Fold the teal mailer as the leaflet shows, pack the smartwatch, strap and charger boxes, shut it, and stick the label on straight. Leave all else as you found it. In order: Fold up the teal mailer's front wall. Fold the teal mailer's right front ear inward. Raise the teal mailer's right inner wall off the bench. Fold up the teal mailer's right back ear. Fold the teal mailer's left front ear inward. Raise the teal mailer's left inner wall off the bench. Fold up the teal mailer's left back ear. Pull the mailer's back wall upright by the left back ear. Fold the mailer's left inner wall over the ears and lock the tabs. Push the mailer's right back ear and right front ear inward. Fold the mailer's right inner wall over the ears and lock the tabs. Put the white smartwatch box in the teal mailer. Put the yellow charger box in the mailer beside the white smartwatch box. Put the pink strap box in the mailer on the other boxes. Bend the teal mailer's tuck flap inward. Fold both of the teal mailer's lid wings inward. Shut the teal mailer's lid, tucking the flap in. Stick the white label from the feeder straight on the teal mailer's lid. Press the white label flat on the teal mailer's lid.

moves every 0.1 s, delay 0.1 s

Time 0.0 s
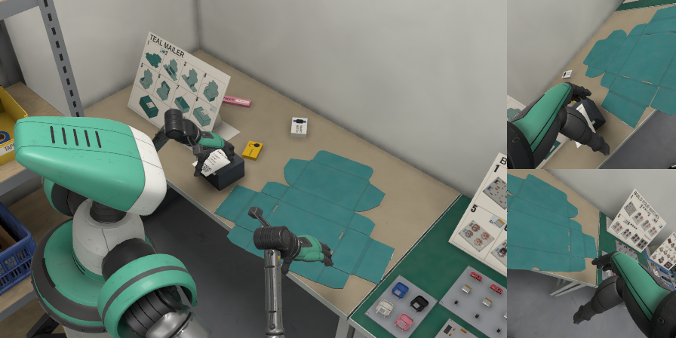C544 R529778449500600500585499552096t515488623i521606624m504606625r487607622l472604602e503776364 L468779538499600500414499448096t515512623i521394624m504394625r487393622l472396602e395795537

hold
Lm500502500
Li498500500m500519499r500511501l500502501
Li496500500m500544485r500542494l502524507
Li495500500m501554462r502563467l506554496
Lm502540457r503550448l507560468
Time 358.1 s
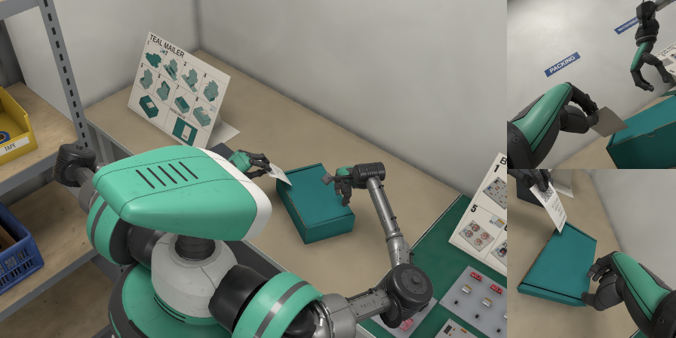C544 R563783514500600501484499599030t515524625i521569625m504569626r488569622l473572609e576743407 L511778531578549539456587479000t515459624i524447625m507446625r490458559l478459554e386745502

L539499489500504501500
L539499489500505500500
L539498489500505500500
L538498489500504500500
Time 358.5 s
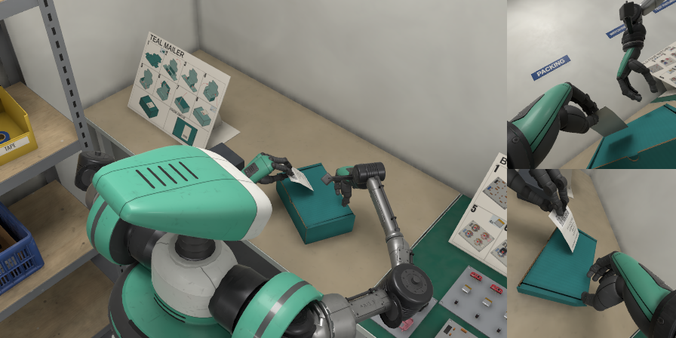C544 R563783514500600501484499599030t515524625i521569625m504569626r488569622l473572609e576743407 L527777527580549534454587481000t515459624i524447625m507446625r490458559l478459554e397754505

L536499490499504501500
L529499492499503501500
L520499494500503500500
L510499497
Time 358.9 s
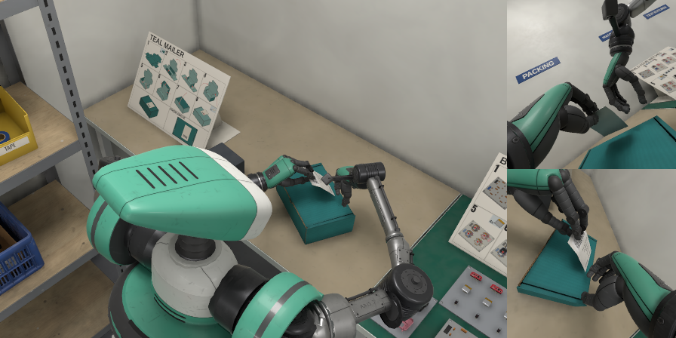C544 R563783514500600501484499599030t515524625i521569625m504569626r488569622l473572609e576743407 L540777523581550529453586483000t515459624i524447625m507446625r490458559l478459554e407758507

hold
hold
hold
L499503499
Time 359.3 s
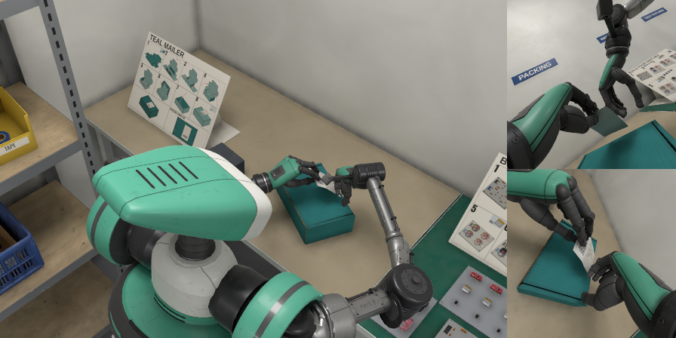C544 R563783514500600501484499599030t515524625i521569625m504569626r488569622l473572609e576743407 L542777522582550528453587484000t515459624i524447625m507446625r490458559l478459554e408759507

L500507499
L500513499e502502499
L499516499499500501500
L497517498499500502500
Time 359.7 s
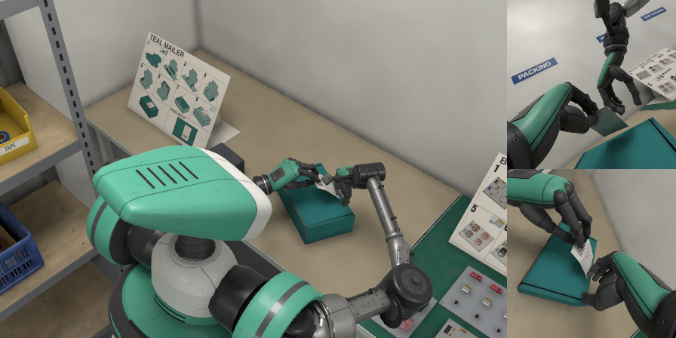C544 R563783514500600501484499599030t515524625i521569625m504569626r488569622l473572609e576743407 L542781522582550528453587484000t515459624i524447625m507446625r490458559l478459554e408760506

L495518497499500503500
L493516497499500504500
L491515497498500506500
L492514497498500507500
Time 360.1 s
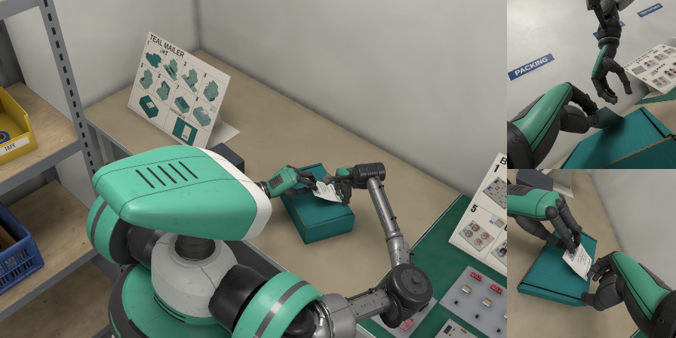C544 R563783514500600501484499599030t515524625i521569625m504569626r488569622l473572609e576743407 L540787521580554527449584482000t515459624i524447625m507446625r490458559l478459554e407760506

L493513498498500507500
L495512498498500506500
L496510499498500505500
L498507499498500504500
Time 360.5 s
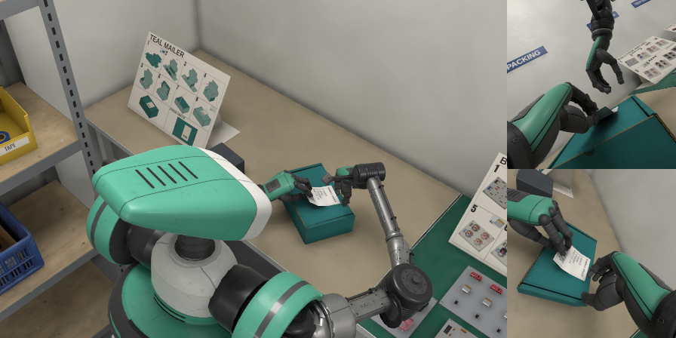C544 R563783514500600501484499599030t515524625i521569625m504569626r488569622l473572609e576743407 L537793520574562526442579480000t515459624i524447625m507446625r490458559l478459554e406759506

L499504499
L499502499
L499501500500500501500
hold
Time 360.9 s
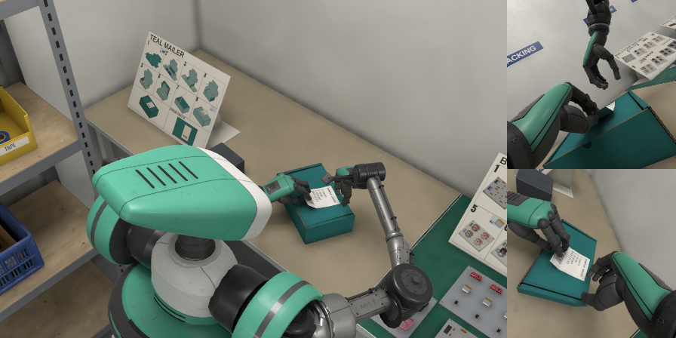C544 R563783514500600501484499599030t515524625i521569625m504569626r488569622l473572609e576743407 L536795520573564525440577479000t515459624i524447625m507446625r490458559l478459554e405758506

hold
hold
L500500499500499500500
L499500498500497500500
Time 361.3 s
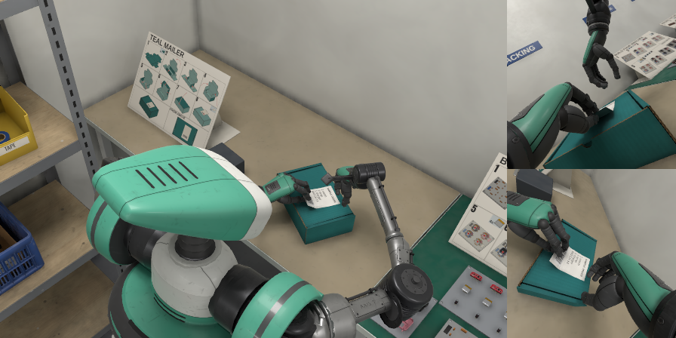C544 R563783514500600501484499599030t515524625i521569625m504569626r488569622l473572609e576743407 L536795520572565525439576479000t515459624i524447625m507446625r490458559l478459554e406758506

L499499497500496500500
L499499496500495500500
L499500496500496500500
L499501497500497500500
